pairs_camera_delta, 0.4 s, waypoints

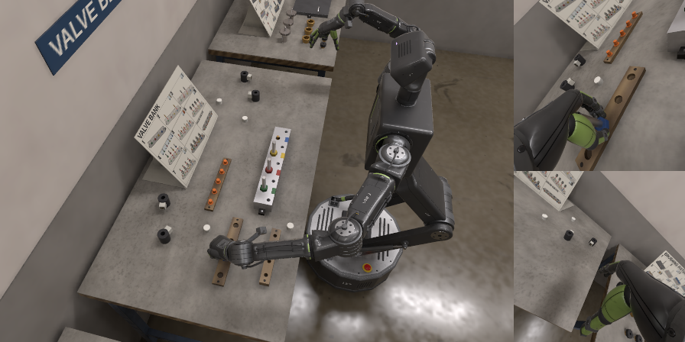R 309 -571 1682, 2 60 80, -97 -18 15, 96, tips 15 -12 123, 23 106 124, 6 106 125, -10 40 66, -21 39 60. L -106 289 1265, 0 61 79, 73 55 -42, 20, tips 16 -28 124, 24 -61 125, 7 -65 125, -10 -40 62, -21 -39 56. Base. Camera 1212, -1 -61 -80

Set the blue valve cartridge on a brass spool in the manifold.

R: position x=+0 y=+0 z=+0 rotation rx=-0.1 ry=+0.0 rz=+0.0 thumb thumb_x=+0 thumb_y=+0 thumb_z=+0 index index_x=-1 index_y=+0 index_z=+0 middle middle_x=-1 middle_y=+0 middle_z=+0 ring ring_x=+0 ring_y=+0 ring_z=+0 little little_x=+0 little_y=+0 little_z=+0 | L: position x=+4 y=-27 z=-14 rotation rx=+0.0 ry=-1.1 rz=-1.6 grip=-15 thumb thumb_x=+1 thumb_y=-14 thumb_z=-4 index index_x=-1 index_y=+6 index_z=-1 middle middle_x=+0 middle_y=+8 middle_z=-3 ring ring_x=+0 ring_y=+0 ring_z=-4 little little_x=+0 little_y=+0 little_z=-3 | base forward=+0 left=+0 turn_left=+0.0
